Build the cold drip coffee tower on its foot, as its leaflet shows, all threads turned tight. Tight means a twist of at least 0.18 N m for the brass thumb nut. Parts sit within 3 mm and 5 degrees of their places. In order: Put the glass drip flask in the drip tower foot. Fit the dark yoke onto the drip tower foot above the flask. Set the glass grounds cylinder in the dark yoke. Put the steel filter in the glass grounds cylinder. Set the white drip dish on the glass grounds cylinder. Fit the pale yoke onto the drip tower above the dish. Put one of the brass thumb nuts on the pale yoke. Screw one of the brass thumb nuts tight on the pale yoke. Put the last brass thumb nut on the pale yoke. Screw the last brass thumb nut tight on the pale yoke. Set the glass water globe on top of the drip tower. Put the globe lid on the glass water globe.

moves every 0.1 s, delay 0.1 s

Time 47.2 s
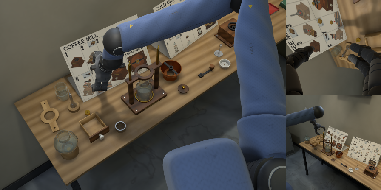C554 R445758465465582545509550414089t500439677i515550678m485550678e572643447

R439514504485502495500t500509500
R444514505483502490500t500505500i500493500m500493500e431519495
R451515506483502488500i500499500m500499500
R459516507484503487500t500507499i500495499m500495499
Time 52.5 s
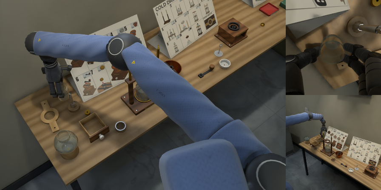C554 R397802480500600500507500400048t500460676i515533677m485528678e485679422

hold
hold
R501490498
R500481497
R498466495500499500500
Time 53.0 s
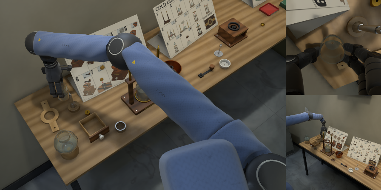C554 R397801480500600500507500400047t500460676i515533678m485528678e485679422

R497457490500497500500
R499445483500495500500
R505440477500493499500
R516440474500491499500e525452510
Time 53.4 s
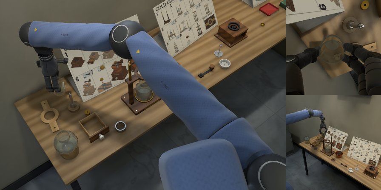C554 R395785476500600500511500401047t500460676i515532678m485528678e489666424

R528443473499490500500e537452515
R540449475499490500500e547455517
R548455476499490499500
R552460478499491499500
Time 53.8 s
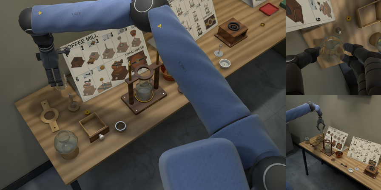C554 R406762466500600501524502403047t500460676i515532678m485528678e507644431

R555464478498492499500
R558468480498492499500
R559470480498493499500
R561472482499495499500e558480506
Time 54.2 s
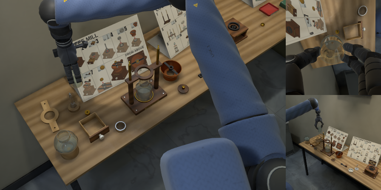C554 R431746457499600501537502407047t500460676i515532678m485528678e539629438

R563474483499496499500e559483504
R564478484e560489503
R565481485e562493501
R565485488e562496499
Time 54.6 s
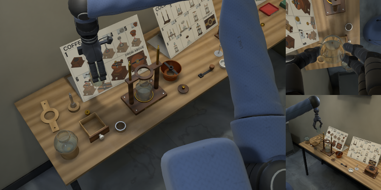C554 R454737452499600502541502409047t500460676i515532678m485528678e560623440

R567490491499501498500e563501498
R568497497499502498500e564508498
R566505504499504499500e562514497
R558515517499504499500e552519498
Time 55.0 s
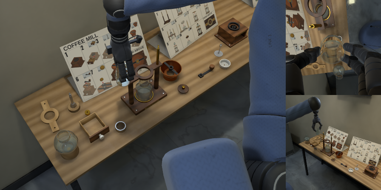C554 R481733449499600501540501408047t500460676i515532678m485528678e587622439

R550522530499505499500e541522499
R535524538499504499500e524520501
R523522538500504499500
R512515530
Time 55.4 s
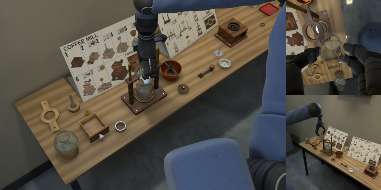C554 R502741460499600500534500406047t500460676i515532678m485528678e605630438

R506509520
R502503509
R501499502
hold
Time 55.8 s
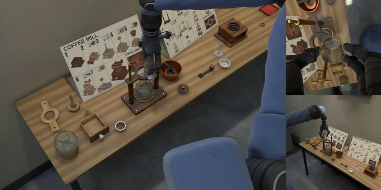C554 R506747470500600500532500405047t500460676i515532678m485528678e606633439

hold
hold
hold
R499498499
R498498499
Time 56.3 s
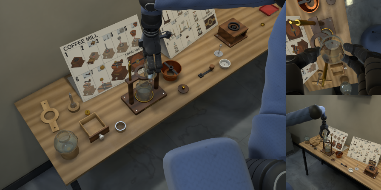C554 R506747470500600500532500405047t500460676i515532678m485528678e606633439

hold
hold
hold
R496498502
R493499507500500499500
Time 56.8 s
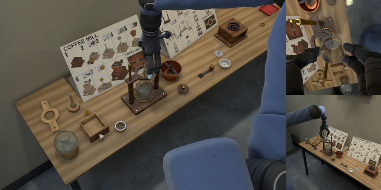C554 R505747470500600500532500405047t500460676i515532678m485528678e605633439

R488501511500500498500
R486502514
R486503514500500499500e477500505
R489503512500500499500
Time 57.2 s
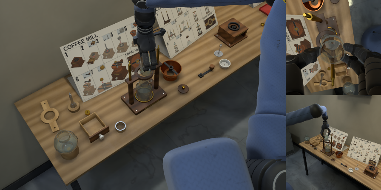C554 R500748476502600500532499405047t500460676i515532678m485528678e598633441

R494504507501500499500
R497505502
hold
hold
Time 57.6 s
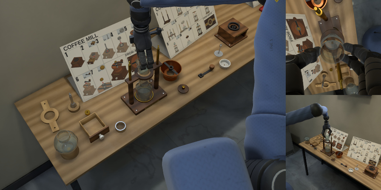C554 R498750479503600500532499405047t500460676i515532678m485528678e593633442

hold
hold
R500499499
R501500499
R501501499
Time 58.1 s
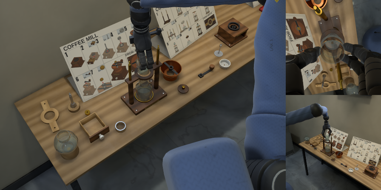C554 R498750479503600500532499405047t500460676i515532678m485528678e593633442

R501502498
R500503498
R500504498
R499504499
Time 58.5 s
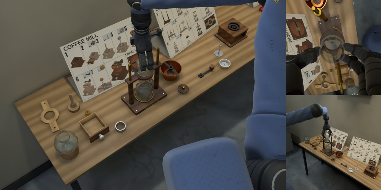C554 R498752479503600500532499405047t500460676i515532678m485528678e593634442

R500503499
R500503499
R500504498
R499504498
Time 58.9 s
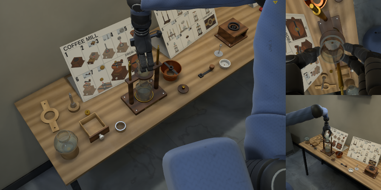C554 R498755479503600500532499405047t500460676i515532678m485528678e593635443

R500503498
R500503499
R500504499
R500504498
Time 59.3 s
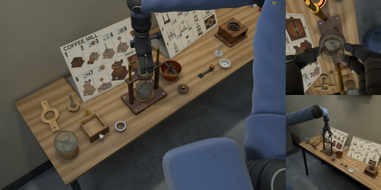C554 R498757479503600500532499405047t500460676i515532678m485528678e593637443

R500503498
R500503498
R500503499
R500504499
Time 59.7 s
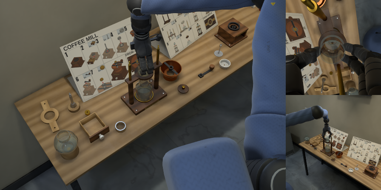C554 R498759479503600500532499405047t500460676i515532678m485528678e592638443

R499504498
R499504498
R500503498
R500502499
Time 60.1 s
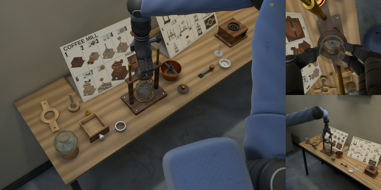C554 R498762479503600500532499405047t500460676i515532678m485528678e592639444

hold
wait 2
R500500498t500507499i500494499m500495499
Rt500499500i500499500m500499500
Rt500498500i500502500m500502500
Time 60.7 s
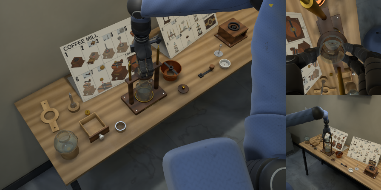C554 R498763479503600500532499405049t500458676i515533678m485528678e592640444

R500499499t500498500i500503500m500503500
R500491499t500497500i500504500m500504500
R500481499t500494500i500508500m500511500
R500471498t500496500m500512500
R502467499501499499500t500499500
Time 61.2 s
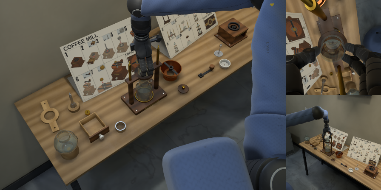C554 R498760480503600500532499405057t500455676i515537678m485533678e593639444

R508466503505497499500t500503500e510484493
R515468507508494500500e519484491
R517475508508494501500
R513484507506495500500
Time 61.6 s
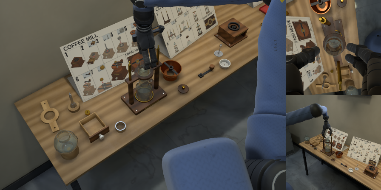C554 R502747481503600507537505407064t500455676i515542678m485542678e598632440

R507492504504497500500
hold
hold
hold
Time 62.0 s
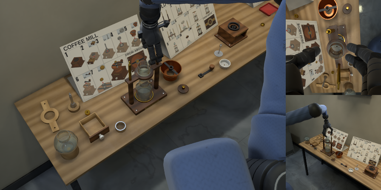C554 R505743484501599513541511409064t500456676i515542678m485542678e603631439

hold
hold
R501498498
R501498498
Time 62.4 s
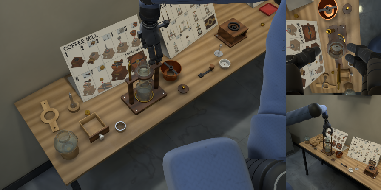C554 R505743484502599513541511409064t500456676i515542678m485542678e603630439

hold
hold
R504493501502499500500t500504500i500496500m500496500
R510486505503497499500t500510500i500495500m500490500
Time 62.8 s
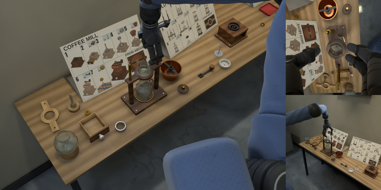C554 R506742484502599514541512410062t500457676i515541678m485542678e604630439

R521478511507494499500t500504500m500495500
R529474517511491499500t500504500i500495500m500495500
R540480522517488499500t500503500i500495500m500497500e547504485
R546490525520486498500t500501500i500499500m500499500e554513483
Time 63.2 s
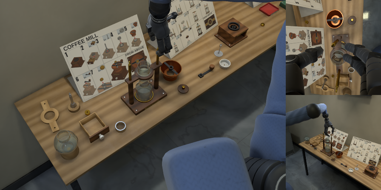C554 R515734491500597525550521416051t500463676i515536678m485535678e613629436

R548503525522484496500t500504499i500497499m500497499e556524483
R546514524523484494500t500502500i500498500m500498500e554536484
R544523523522484491500t500505499i500496499m500496499e553551486
R542526522519484489500t500509498i500492499m500493499e549561486
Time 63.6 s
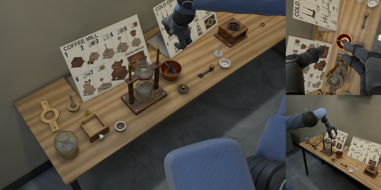C554 R534737502497585552569540439044t500466676i515533678m485533677e635637429

R543530523516484486500t500501500i500499500m500499500e545556483
R543532523513484484500t500497501i500502501m500502501e538542481
R543532523509485482500m500504501e528529484
R542533523505485480500t500497501e520523488
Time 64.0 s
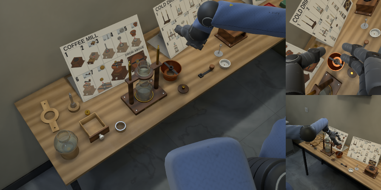C554 R552750513499574567588533465040t500468676i515531678m485531678e652658423

R541534524502486478500e511516493
R541535525500487477500e503510499
R541534527500488477500e499507501
R541534527500489478500e496506504
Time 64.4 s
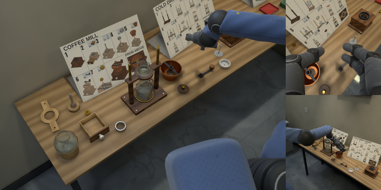C554 R569764524508572569599504484043t500466676i515532678m485532678e657664420

R542533529501489478500e494506506
R541532531502490480500e493505505
R539530530503491483500e493506507
R534526528503493487500
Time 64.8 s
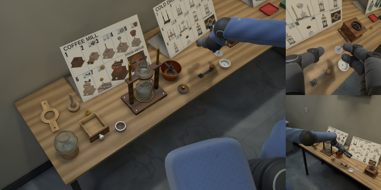C554 R587778537519567572597475499043t500466676i515532678m485532678e655665422

R525520521503495491500e495509504
R516513513502497495500e498511502
R508506506e500510500
R502500501501499499500
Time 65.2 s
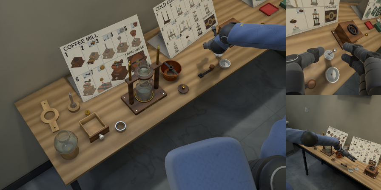C554 R596786546522563575593464504043t500466676i515532678m485532678e653668423

hold
R499497499501500500500
R501499499t500503500i500497500m500497500
R505503502t500510500i500495500m500490500e499506502
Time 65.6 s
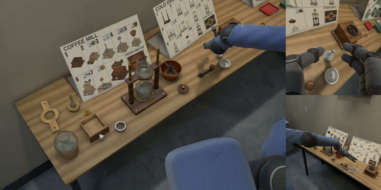C554 R596786546522562575593463504043t500466676i515532678m485532678e654669423

R510509505t500505500m500495500e499509502
R515518511t500505500i500495500m500496500e495511506
R517525516t500503500i500495500m500497500
R514525517i500495500
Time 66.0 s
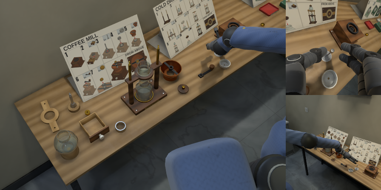C554 R601792550522562575593463503030t500474676i515527678m485526678e654672423

R511521514t500503499i500498499e488513509
R507515509t500501500i500498500e492514506
R506510506t500504499i500497499m500497499e494513504
R502503503t500508497i500494498m500494498
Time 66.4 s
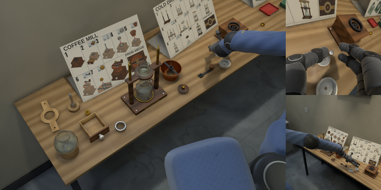C554 R606802557522562575593463504023t500477676i515522678m485523678e649677426

Rt500499501i500500501m500500501
Ri500502501m500502501
Rt500495502
hold
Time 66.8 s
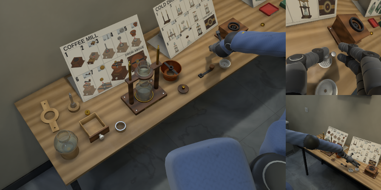C554 R606802557522562576593463504023t500477677i515522678m485522678e649678426

hold
R503498499
R506498499e502506499
R506498498
hold
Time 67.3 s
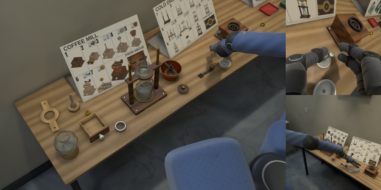C554 R607802557522562575593463504024t500476677i515522678m485523678e650678426

hold
hold
hold
R499497499
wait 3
Rt500505500i500495500m500495500
hold
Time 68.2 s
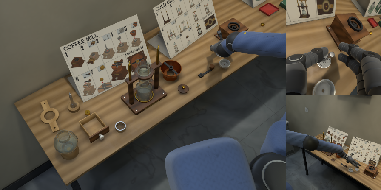C554 R607802557522562576593463504022t500477677i515522678m485522678e651679425

Rt500505500m500495500
Rt500505500i500495500m500495500
Rt500505500i500495500m500495500
Rt500505500i500495500m500495500
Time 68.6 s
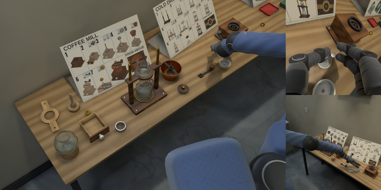C554 R607802557522562576593463504009t500484677i515515678m485515678e651679425

Rt500505500i500495500m500495500
Rt500501500i500495500m500499500
Ri500495500
Rt500502499i500499500m500498499
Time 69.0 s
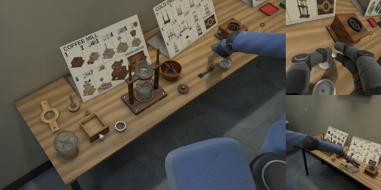C554 R607802557522562576593463504004t500485677i515510678m485514679e651679425

Rt500506498i500499499m500495498
Rt500507497i500499498m500494498
Rt500506498
hold
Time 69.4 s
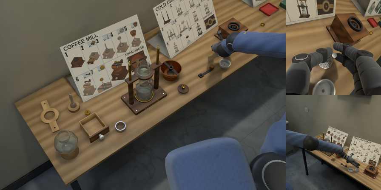C554 R607802557522562576593463504001t500487676i515508677m485514678e651679425

hold
R500491499m500493498e501504499
R499484498e506504496
R496480493e509503494
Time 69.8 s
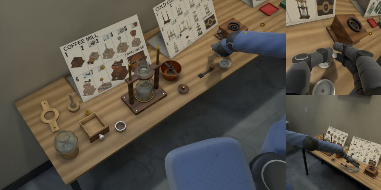C554 R607800557522562576593463504001t500488677i515508676m485514679e652679425

R489478487500499500500e509500494
R479473478500497500500e512496492
R471469470500495500500e514495488
R466466464500494500500e515496486
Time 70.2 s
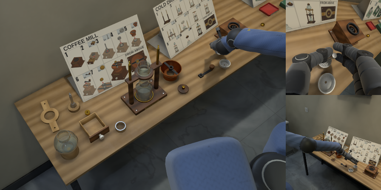C554 R601791550519562576593463507001t500488677i515508676m485514679e657679420

R463464460500493500500e516495487
R460463459500492500500e515496488
R459464459500492500500e512499489
R458466458500491500500e511501490
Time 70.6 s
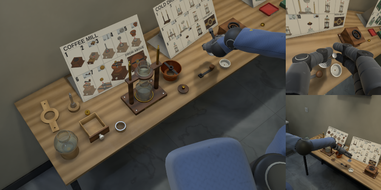C554 R586777534511562578592463516001t500488677i515508676m485514679e665677414

R459467458500490500500e510499491
R459466459500489500500
R459466459500489500500
R458468459499488500500
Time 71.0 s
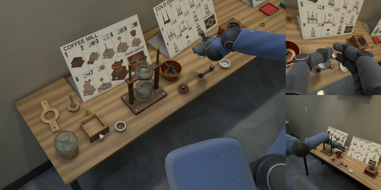C554 R569764517500561579588463529001t500488677i515508676m485514679e670676410

R457469459499488500500
R456469459500488500500
R456470459500488500500
R455471460499488500500
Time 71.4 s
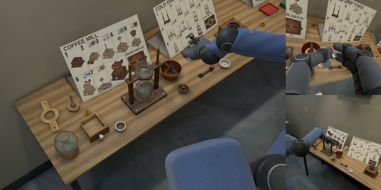C554 R551751501486561578582463544001t500488677i515508676m485514679e670676409

R453472460499488500500
R452473461500488500500e486487514
R450474461500488500500e482486517
R447476462500488500500e475483523
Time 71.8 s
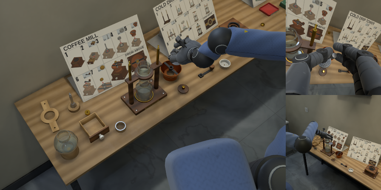C554 R533741485474561575574463556001t500488677i515508676m485514679e665672414

R445482463499490499500
R448491471499492500500
R453499479499494500500
R465504486500496500500
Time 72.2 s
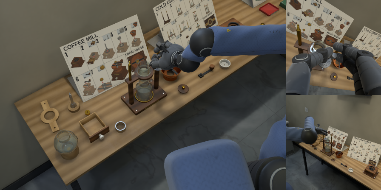C554 R511735472464562570566463566001t500488677i515508676m485514679e651664425

R478504491500497500500
R490502495
R497499497
hold
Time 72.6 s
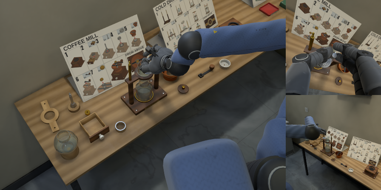C554 R503737469462562569563463568001t500488677i515508676m485514679e641662430

hold
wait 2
R499499498
hold
hold
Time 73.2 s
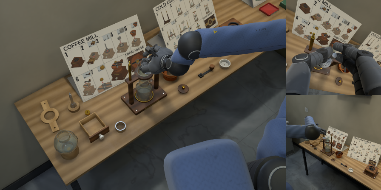C554 R502737469462562569563463568001t500488677i515508676m485514679e641662431

hold
R498498506500500501500
R497498514499500502500
R496499521499500504500
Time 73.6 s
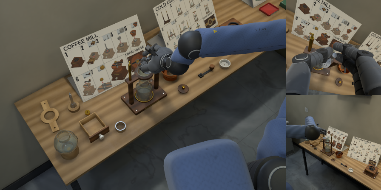C554 R502737471462562569564464568001t500488677i515508676m485514679e641662431

R495499524499500504500e513508493
R496502518499500503500e509505495
R498504509500500502500
R499503502
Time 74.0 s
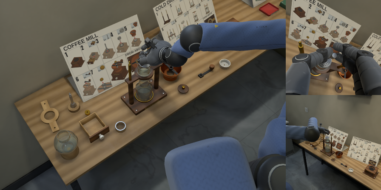C554 R500739480459562567565468569001t500488677i515508676m485514679e644664429

hold
hold
Rt500503499m500492497
hold
